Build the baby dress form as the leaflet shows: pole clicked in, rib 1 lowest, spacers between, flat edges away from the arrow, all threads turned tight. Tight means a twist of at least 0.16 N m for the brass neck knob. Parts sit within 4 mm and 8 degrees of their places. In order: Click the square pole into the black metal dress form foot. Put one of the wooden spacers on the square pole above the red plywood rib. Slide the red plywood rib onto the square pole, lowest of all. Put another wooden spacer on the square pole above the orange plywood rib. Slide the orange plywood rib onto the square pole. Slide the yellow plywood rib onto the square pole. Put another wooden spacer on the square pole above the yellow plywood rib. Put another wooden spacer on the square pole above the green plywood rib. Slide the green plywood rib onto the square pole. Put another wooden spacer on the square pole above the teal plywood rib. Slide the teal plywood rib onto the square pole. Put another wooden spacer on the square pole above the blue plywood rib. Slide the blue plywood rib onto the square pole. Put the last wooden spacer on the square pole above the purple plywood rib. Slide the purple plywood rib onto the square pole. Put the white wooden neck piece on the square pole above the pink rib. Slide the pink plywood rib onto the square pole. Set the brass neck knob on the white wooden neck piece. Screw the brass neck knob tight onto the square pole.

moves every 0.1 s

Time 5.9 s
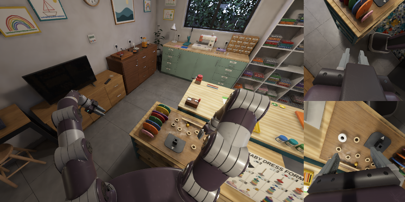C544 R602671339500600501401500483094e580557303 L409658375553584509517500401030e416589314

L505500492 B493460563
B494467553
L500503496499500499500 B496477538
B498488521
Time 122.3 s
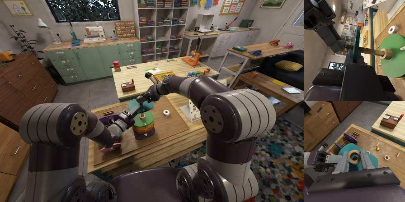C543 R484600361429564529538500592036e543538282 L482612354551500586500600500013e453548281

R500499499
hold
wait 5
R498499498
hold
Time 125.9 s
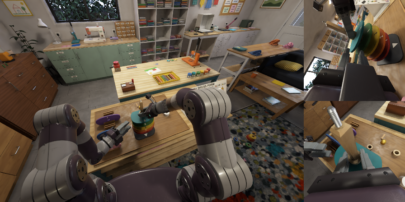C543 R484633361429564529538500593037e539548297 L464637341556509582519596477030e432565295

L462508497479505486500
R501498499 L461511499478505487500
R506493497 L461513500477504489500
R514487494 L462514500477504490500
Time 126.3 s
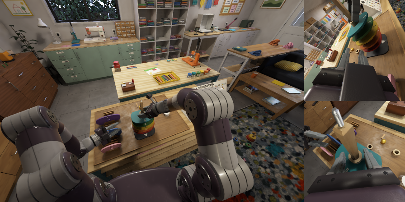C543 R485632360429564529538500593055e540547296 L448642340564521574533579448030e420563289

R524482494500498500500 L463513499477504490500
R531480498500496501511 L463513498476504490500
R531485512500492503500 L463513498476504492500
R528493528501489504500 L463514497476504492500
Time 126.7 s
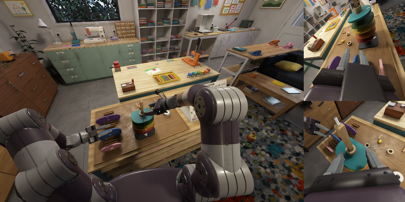C543 R497625363425562524531501595066e545545295 L433648339573533560539552424030e411564289

R516500542501490504500 L463514498476503492500
R503503550501492504500 L462515499475503492500
R489506550501494503500 L463514498475503493500
R481509546502494503500 L465513497476502494500
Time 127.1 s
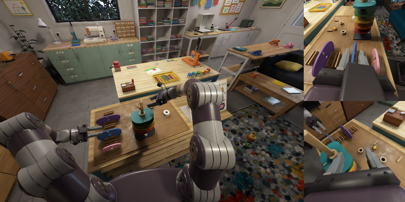C543 R496627382420558515519501598066e546554314 L417654338580542543540518410030e402571289

R475516540502494502500 L473511497480501496500
R472524535501494501500 L481508498486501497500
R472533526501492500500 L490504499492501499500
R474541517501491499500 L497501499497500500500
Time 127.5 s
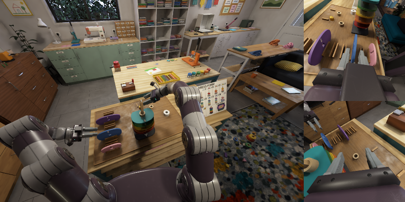C543 R485638395419558505507501600066e541570330 L410657337582545534539500408030e398578291

R477546507501491498500 L501499499
R479549501501491498500
R481550496501491497500
R482549493501491496500
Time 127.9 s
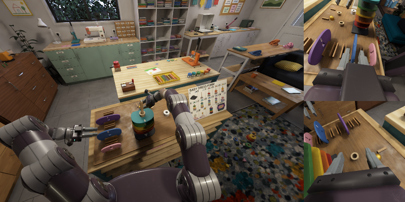C543 R477656396421561495494501600066e534588339 L410657337582545535539500408030e398577291

R486540493501492497500
R490529494501494498500
R495515496
hold
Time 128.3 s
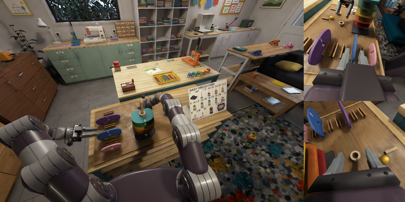C543 R472669394424564489486500599066e530598341 L410657337582545535539500408030e398577291

hold
R501499499
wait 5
R502499499 L502499499
hold
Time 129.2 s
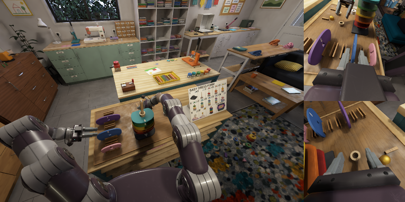C543 R472669394424564489486500599066e530598341 L410657337582545535539500408030e398577291

hold
hold
R497506498 L505504500
R493515497 L508510501
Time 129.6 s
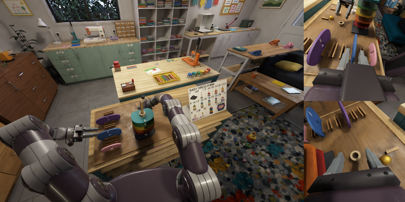C543 R471671393424564489486500599066e530599342 L412658337582545535539500408030e398578291

R491523497 L512517503
R491525498 L515521504
R494521498 L516521503
R497514498 L513518502
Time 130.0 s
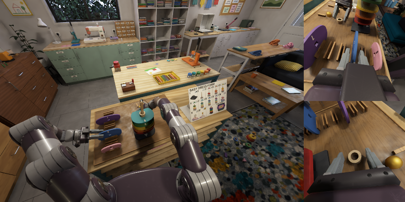C544 R468681392424564489486500599066e528607342 L417667339582545535539500408030e398583295

R500506499 L509512502
R501501499501501499460 L506508501
R501499499500501499460 L503503500
R501499499500500500460
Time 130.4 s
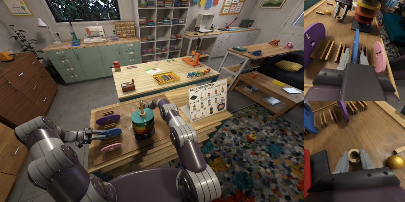C543 R468682393424564490487500599037e527608342 L419670339582545535539500408030e399585297

R501499499500499500490
R501499499500500500490 L501499500500500500470
R501499499500500500490
hold
L501499499
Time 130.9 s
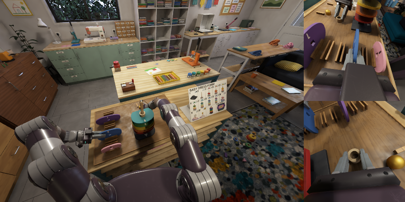C543 R468682393424564489486500599037e527608342 L419670340582545535539500408013e399585297

R501497499
R501488500
R501475500 L501497499
R503460500500501500500 L501487499
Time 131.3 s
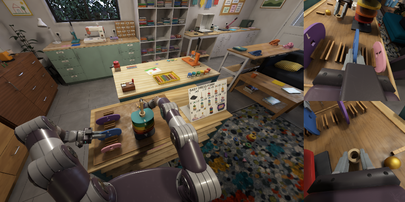C543 R468677393424564490486500599037e527604342 L419670339582545535539500408013e399585296

R506449501500501499500 L501474499
R512445502499502497500 L501459499
R518446503499504495500 L502449499502500500500
R523448500499505494500 L504449500507501502500
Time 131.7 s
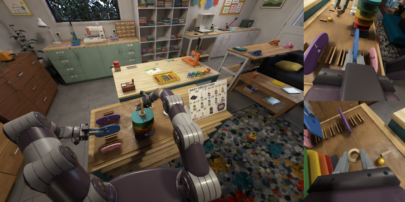C543 R472656394426567493491501600037e530587338 L419655339582546535540501408013e403573293

R524450495498506494500 L508455501513501504500
R524451489498507494500 L513461501519501506500
R524452484498507493500 L516466501523501507500
R524452480498507493500 L518468501525501508500
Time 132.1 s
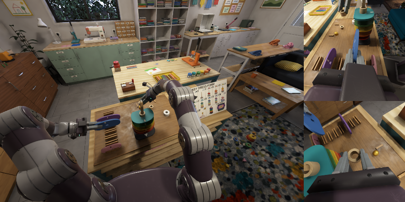C543 R481636391432573499501503600037e535568329 L423639340578543546537527411013e411560286

R523453478498508494500 L520469501525501508500
R523454476498508494500 L521468501525501509500
R522455475498508494500 L521468500525500509500
R521455474499509494500 L522467500525500509500
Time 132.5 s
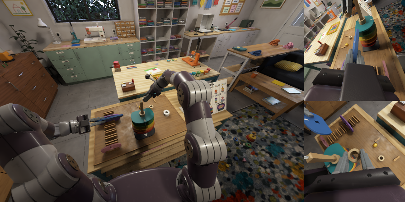C543 R491618382438578505513504599037e539552314 L431626342573535559530561427013e420551280

R520456472500509495500 L522468500526500509500
R517458469500509495500 L522468500525500509500
R513458466499509494500 L522467499525500509500
R508460463499509494500 L522467499525500509500
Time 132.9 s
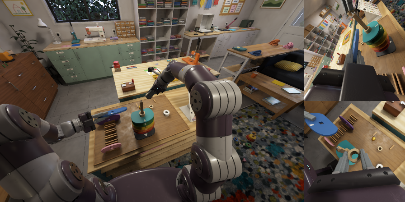C543 R497600370445583514527502596037e542541295 L441613342568522570519587454013e430545274

R504464462499508494500 L521468499525500510500
R501471467499507495500 L521468498525499510500
R500479475499505496500 L521470498524499509500
R500488486 L518475498520500507500
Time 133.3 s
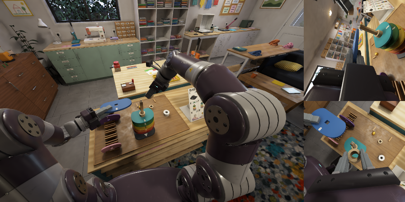C543 R499589358452586519536500593037e544536280 L448601342565508576507598483013e439541268

L512483498514500505500
L506490499
R500500500500501500500
L500499499501500500500
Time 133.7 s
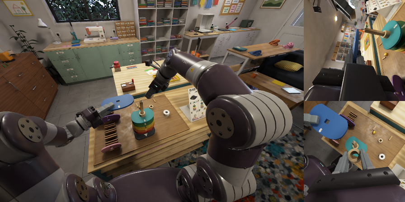C543 R498587356454587519538500593037e544536279 L453595342564500576500600499013e442541266

L500499499
hold
hold
hold
L510500502
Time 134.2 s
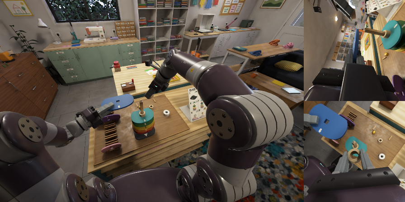C543 R498587356454587519538500592037e544536279 L452595342564500577500600500013e442541266

L520500507
L533500512
L542501515
L548502516
